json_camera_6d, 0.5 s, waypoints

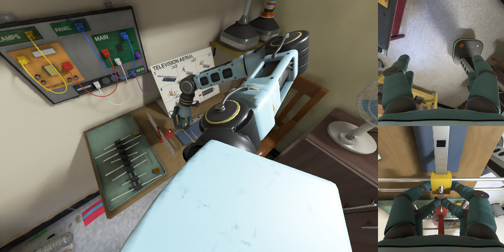R -46 -2 664, -23 73 64, 59 63 -51, 28, tips 19 -22 130, 19 23 131, -19 6 126, -19 -6 126. L -410 482 9, 0 62 79, 41 -72 56, 112, tips 19 66 131, 19 -66 131, -19 -66 131, -19 66 131. Base. Head -66 52. Camera 1417, 0 -62 -79
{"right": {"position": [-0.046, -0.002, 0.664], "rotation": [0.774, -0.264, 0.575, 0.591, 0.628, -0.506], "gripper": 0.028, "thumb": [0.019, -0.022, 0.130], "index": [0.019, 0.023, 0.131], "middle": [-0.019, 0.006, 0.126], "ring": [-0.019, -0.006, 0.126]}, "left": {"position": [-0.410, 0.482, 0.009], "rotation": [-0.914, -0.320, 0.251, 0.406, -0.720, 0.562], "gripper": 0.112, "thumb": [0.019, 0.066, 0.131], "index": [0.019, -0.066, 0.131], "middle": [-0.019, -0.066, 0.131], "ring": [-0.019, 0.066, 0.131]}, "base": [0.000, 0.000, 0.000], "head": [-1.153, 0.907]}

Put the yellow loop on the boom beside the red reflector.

{"right": {"position": [-0.046, 0.000, 0.666], "rotation": [0.775, -0.264, 0.574, 0.590, 0.629, -0.506], "gripper": 0.036, "thumb": [0.019, -0.026, 0.130], "index": [0.019, 0.028, 0.131], "middle": [-0.019, 0.011, 0.126], "ring": [-0.019, -0.010, 0.126]}, "left": {"position": [-0.409, 0.482, 0.009], "rotation": [-0.914, -0.320, 0.251, 0.406, -0.721, 0.561], "gripper": 0.112, "thumb": [0.019, 0.066, 0.131], "index": [0.019, -0.066, 0.131], "middle": [-0.019, -0.066, 0.131], "ring": [-0.019, 0.066, 0.131]}, "base": [0.000, 0.000, 0.000], "head": [-1.145, 0.907]}
